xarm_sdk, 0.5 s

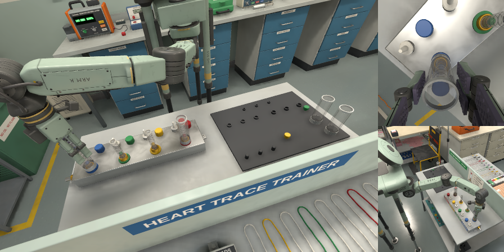R 648 -466 139, 0 0 -100, 70 72 0, 44. Base. Camera 1040 -175 521, -69 11 -71, 26 96 -11
arm.set_servo_cartesian([647.8, -465.6, 138.9, -179.9, -0.1, 135.9])
arm.set_gripper_position(309)
base.move(0.0, 0.0, 0.0)

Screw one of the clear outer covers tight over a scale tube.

arm.set_servo_cartesian([647.9, -465.4, 138.9, -180.0, -0.1, 191.0])
base.move(-0.1, -0.2, 0.0)
